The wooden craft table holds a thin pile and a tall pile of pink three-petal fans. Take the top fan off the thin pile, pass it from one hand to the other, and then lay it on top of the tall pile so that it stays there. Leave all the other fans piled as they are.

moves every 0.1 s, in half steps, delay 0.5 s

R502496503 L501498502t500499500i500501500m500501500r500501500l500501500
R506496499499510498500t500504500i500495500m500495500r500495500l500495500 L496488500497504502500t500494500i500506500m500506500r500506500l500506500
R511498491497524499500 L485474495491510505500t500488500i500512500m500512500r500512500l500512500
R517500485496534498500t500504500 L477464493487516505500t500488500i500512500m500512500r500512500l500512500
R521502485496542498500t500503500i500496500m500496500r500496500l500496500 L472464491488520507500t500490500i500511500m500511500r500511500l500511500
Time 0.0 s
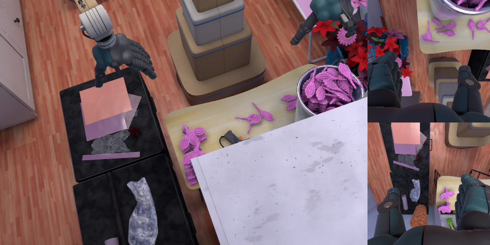C565 R417744412500600501595500530156t500404681i543593684m514593684r486593684l457593684e386698487 L592756448500600500405500470156t500597680i543407683m514407683r486407683l457407683e579717525

R525502483495546496500t500503500i500496500m500496500r500496500l500496500 L467466491486522508500t500490499i500511500m500511500r500511500l500511500
R526502480495550496500t500503500i500496500m500496500r500496500l500496500 L464466491484524509500t500490500i500511500m500511500r500511500l500511500
R528502481497552495500t500503499 L464468491484524509500t500490500i500511500m500511500r500511500l500511500
R528502481496550493500i500501500m500501500r500501500l500501500 L465468488484524509500t500490500i500511500m500511500r500511500l500511500
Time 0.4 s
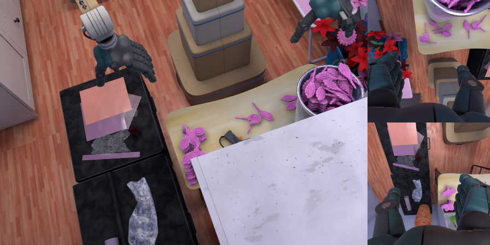C565 R419745410501600499599499515154t500408681i543588684m514588684r486588684l457588684e388699485 L589751446498600494403496476144t500587681i543417684m514417684r486417684l457417684e579717526

R530502480496550493500t500503501i500499500m500499500r500499500l500499500 L464470486484524509500t500490500i500511500m500511500r500511500l500511500
R528500481496552493500t500501500i500500499m500500499r500500499l500500499 L464474486483524507500t500490500i500511500m500511500r500511500l500511500
R529500483498552492500t500503501i500499500m500499500r500499500l500499500 L466476485482524508500t500490500i500511500m500511500r500511500l500511500
R529500483498550492500t500508502i500497501m500497501r500497501l500497501 L466476485482522508500t500490500i500511500m500511500r500511500l500511500
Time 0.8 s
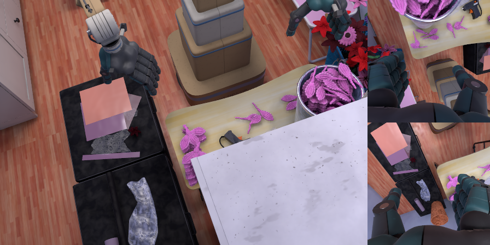C565 R424746406503600496597496477146t500411681i543584684m514584684r486584684l457584684e393701483 L582744444490598484401489495121t500577681i543430684m514430684r486430684l457430684e577718527

R531500482498550492500t500501500i500499500m500499500r500499500l500499500 L466478485482522508500t500490500i500511500m500511500r500511500l500511500
R532500484499550491500t500503500i500498500m500498500r500498500l500498500 L466480485481522507500t500490500i500512500m500512500r500512500l500512500
R532498484499552491500t500497498i500501499m500501499r500501499l500501499 L467482482481522507500t500490500i500512500m500512500r500512500l500512500
R532498484499552491500 L467482482480522505500t500490500i500512500m500512500r500512500l500512500
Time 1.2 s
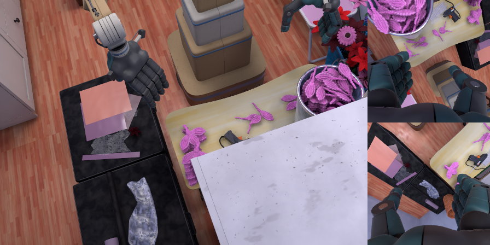C565 R430748401506600492580491441144t500414681i543583684m514583684r486583684l457583684e398703481 L573739440481595475402484515098t500567681i543443684m514443684r486443684l457443684e576719527

R532498484499550491500 L467482482478520506500t500489500i500513500m500513500r500513500l500513500
R535498484499550491500i500501500m500501500r500501500l500501500 L467484482478520506500t500489499i500511499m500511499r500511499l500511499
R535498484499550491500 L468484484478520506500t500488499i500506499m500506499r500506499l500506499
R535498484501550490500t500499500 L468484484478520506500t500488500i500504500m500504500r500504500l500504500
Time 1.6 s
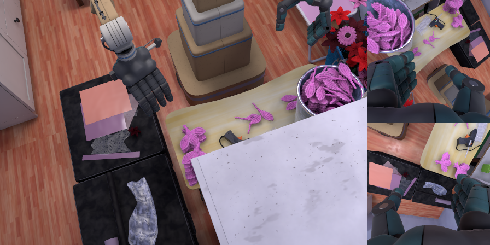C565 R437748396508599489551487415139t500417682i543581684m514581684r486581684l457581684e404705478 L565735435472590466407483533075t500557681i543456684m514456684r486456684l457456684e574719528

R535496484500550488500 L469484483477518504500t500488500i500502500m500502500r500502500l500502500
R538496485500552488500 L468486481475518505500t500498500i500501500m500501500r500501500l500501500
R537498488502550487500 L469484483475518505500t500493498i500504499m500504499r500504499l500504499
R537496488502550487500 L472484484474516503500t500495500i500501500m500501500r500501500l500501500
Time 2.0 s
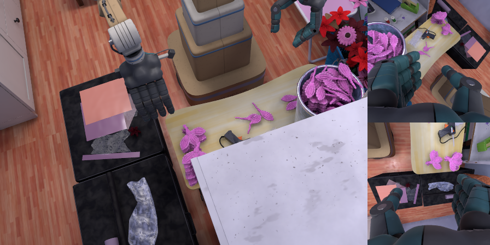C565 R445749392509599486513485402143t500414680i543583683m514583683r486583683l457583683e410706476 L558732431463582457414487550051t500546681i543469683m514469683r486469683l457469683e572721529

R539494487501550490500 L472482484474516503500t500494499i500502500m500502500r500502500l500502500
R537496488503550489500 L473482486474514503500t500489497i500503499m500503499r500503499l500503499
R537496488502548487500 L476484486474514503500t500499500i500499500m500499500r500499500l500499500
R535494489502544487500 L477482488476512502500t500500501
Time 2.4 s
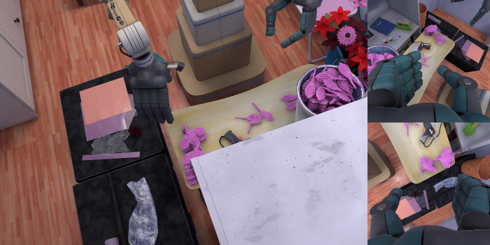C565 R452749388512598483473487405144t500413680i543583683m514583683r486583683l457583683e417707474 L550729426453573450423495563041t500538680i543471683m514471683r486471683l457471683e569722531

R533494493501540490500 L481482490479510503500
R528494493502534492500 L483484494480508502500
R519494496501522495500 L489490497487506501500
R510494501
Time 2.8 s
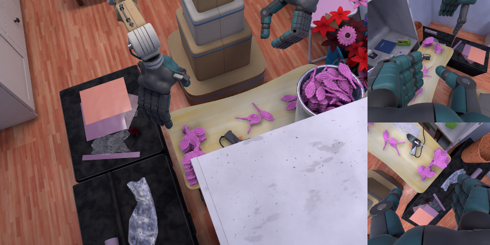C565 R460749384513597481438493422144t500413680i543583683m514583683r486583683l457583683e423707472 L544726422446561443431506572031t500530679i543473683m514473683r486473683l457473683e567723533

R502496503499502498500
L502496503
hold
hold
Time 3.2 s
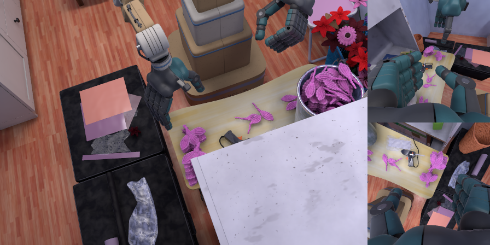C565 R466749382514597479420499440144t500413680i543583683m514583683r486583683l457583683e428707471 L540723420442553439436516575035t500532680i543471683m514471683r486471683l457471683e564724534

hold
R501494506 L500494504
L501494506
hold
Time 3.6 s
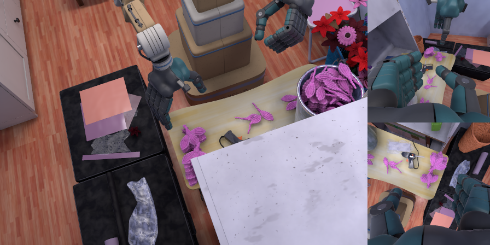C565 R466749382515597479420499440144t500413680i543583683m514583683r486583683l457583683e427707471 L540723420441553438436516575035t500533680i543471683m514471683r486471683l457471683e565724534

R502494503
hold
hold
R502500503 L501500502
R502510503e508508493 L501510502e505510493
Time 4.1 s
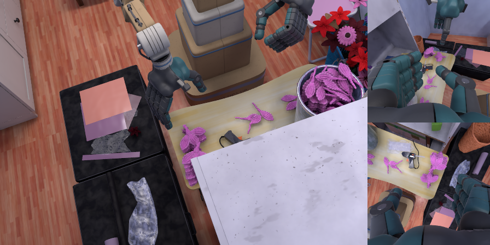C565 R466748383515597479420499440144t500413680i543583683m514583683r486583683l457583683e427707471 L540722420441553439436516575035t500533680i543471683m514471683r486471683l457471683e565724534

R499522503e506522494 L500522504e505524493
R499532503e505532493 L500532504e505534493
R501536502e506536494 L501538502e506538494
R502546503e507540496 L501548502e504540495
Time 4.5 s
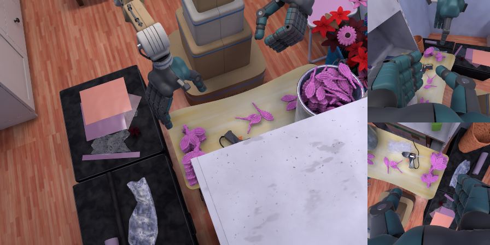C565 R466748383515597479420499440144t500413680i543583683m514583683r486583683l457583683e427707471 L540722420441553438436516575035t500533680i543471683m514471683r486471683l457471683e565724534

R502546503e507540496 L502548503e502540496
R500540504e506538494 L500540504e504540495
R499534503e505538493 L499536503e505538493
R499536503e505538493 L501538502e507540492
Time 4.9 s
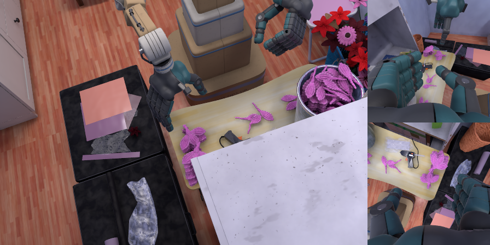C565 R466756383515597479420499440144t500413680i543583683m514583683r486583683l457583683e427714471 L540730420441553439436516575035t500533680i543471683m514471683r486471683l457471683e565731534

R501538502e507538492 L501540502e507540492
R502540503e508540493 L502540503e506540494
R502538503e505538493 L500536504e505540493
R500538504e505540493 L500538504e505540493
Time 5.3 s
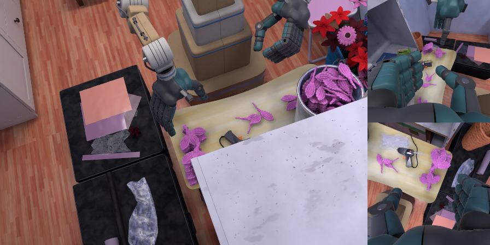C565 R466766383515597479420499440144t500413680i543583683m514583683r486583683l457583683e427724472 L540740420441553439436516575035t500533680i543471683m514471683r486471683l457471683e564741535

R501538502e505538493 L501538502e505540493
R501538502e507538492 L501540502e505538493
R501534502e505538493 L501536502e507538492
R500534504e505538493 L501534502501500502500e507538492
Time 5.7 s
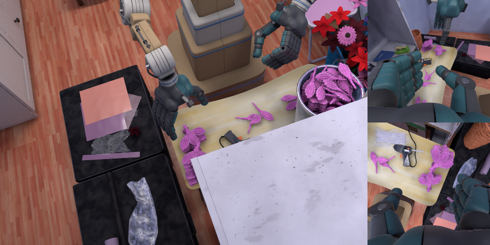C565 R466776383515597479420499440144t500413680i543583683m514583683r486583683l457583683e427734471 L540749420441553439436516575035t500533680i543471683m514471683r486471683l457471683e565750535

R500536504e505538493 L500536504e505540493
R501536502e505538493 L500536504e505540493
R501536502e504538491 L501538502e505540493
R501534502e504538491 L501536502e505540493
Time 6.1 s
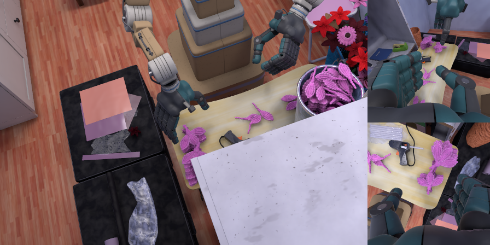C565 R466785383515597479420499440144t500413680i543583683m514583683r486583683l457583683e427743471 L540759420441553439436516575035t500533680i543471683m514471683r486471683l457471683e565759534

R499534503e504540491 L501536502e505540493
R501530502e503538489 L501530502e507540492
R501520502e502534487 L501520502e507536489
R501508502e503518489 L501508502e506522490
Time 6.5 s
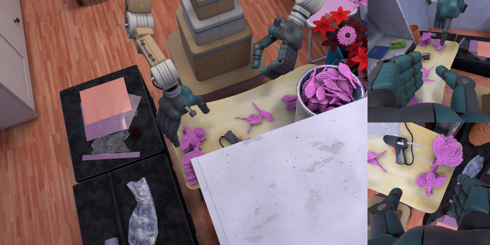C565 R466793383515597479420499440144t500413680i543583683m514583683r486583683l457583683e426752471 L540767420441553439436515575035t500533680i543471683m514471683r486471683l457471683e565769534

hold
hold
hold
hold
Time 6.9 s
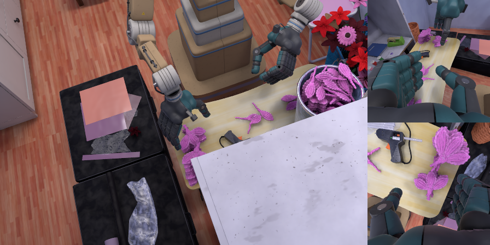C565 R466800383515597479420499440144t500413680i543583683m514583683r486583683l457583683e425761470 L540774420441553439435515575035t500533680i543471683m514471683r486471683l457471683e566778533

R501498502
R503504498
R507522489
R511540480
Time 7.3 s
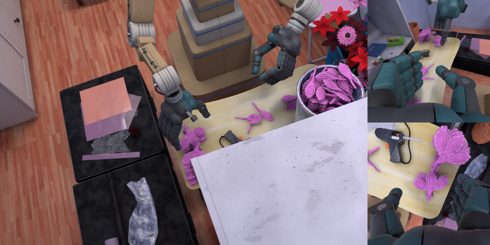C565 R466801383515597478420499440144t500413680i543583683m514583683r486583683l457583683e425762469 L540774420441553439436515575035t500533680i543471683m514471683r486471683l457471683e566778533

R511544475498500501500
R510540478
R508526486 L500496504497500499500
R505512493
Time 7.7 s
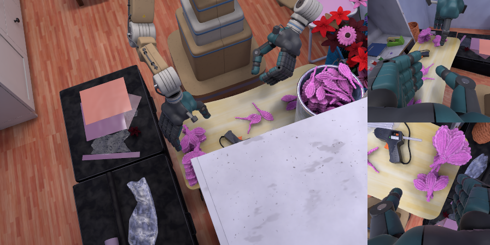C565 R467803382515597479420499440144t500413680i543583683m514583683r486583683l457583683e427762469 L540775420441553439436515575035t500533680i543471683m514471683r486471683l457471683e566778533

R502502499 L499498503
hold
hold
R501496502
